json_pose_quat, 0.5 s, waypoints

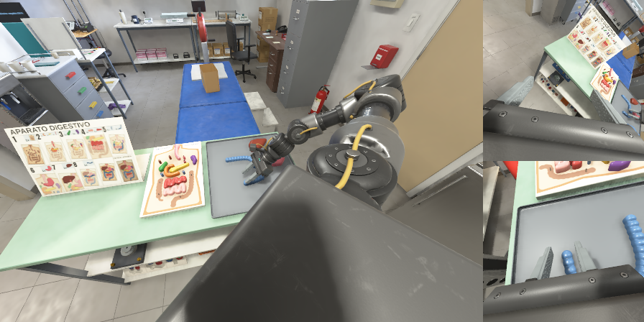R 354 -398 904, 38 55 -74, 82 -57 0, 42. L 375 432 1214, 72 -30 -63, -13 -95 29, 110. Base. Head -50 49. Camera 100 -60 1486, 42 -51 -75, -77 -64 0
{"right": {"position": [0.354, -0.398, 0.904], "rotation": [0.165, -0.828, -0.431, -0.318], "gripper": 0.042}, "left": {"position": [0.375, 0.432, 1.214], "rotation": [0.163, 0.903, -0.003, 0.397], "gripper": 0.110}, "base": [0.000, 0.000, 0.000], "head": [-0.875, 0.849]}

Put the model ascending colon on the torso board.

{"right": {"position": [0.353, -0.398, 0.863]}}
